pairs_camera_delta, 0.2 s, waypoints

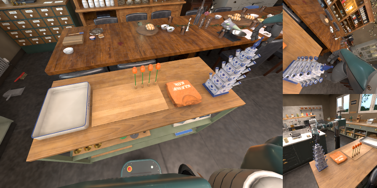R 585 -265 503, 26 48 84, -21 -82 53, 38, tips 15 20 125, 24 73 125, 7 73 125, -10 41 65, -21 39 59. Base. Camera 644, 0 -59 -81

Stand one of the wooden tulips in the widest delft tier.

position x=-8 y=-19 z=-27 rotation rx=-0.1 ry=-0.2 rz=-1.1 grip=+7 thumb thumb_x=+0 thumb_y=-5 thumb_z=+0 index index_x=+0 index_y=+5 index_z=+0 middle middle_x=-1 middle_y=+5 middle_z=+0 ring ring_x=+0 ring_y=-1 ring_z=+1 little little_x=+0 little_y=+0 little_z=+1 | base forward=+0 left=+0 turn_left=+0.0
